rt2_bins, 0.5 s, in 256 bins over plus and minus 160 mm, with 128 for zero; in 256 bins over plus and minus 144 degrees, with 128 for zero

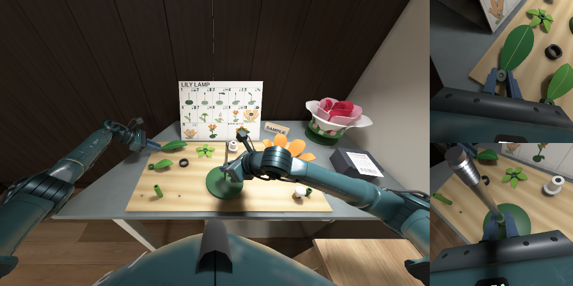R 438 -37 106, 49 51 -71, 72 -69 0, 16. L 621 280 28, 25 -66 -70, -94 -35 0, 20. Base. Head 0 42. Camera 113 0 513, 74 0 -67, 0 -100 0

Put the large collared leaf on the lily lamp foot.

0 128 128 87 128 128 128 232 128 128 128 128 128 128 213 128 128 128 128 128
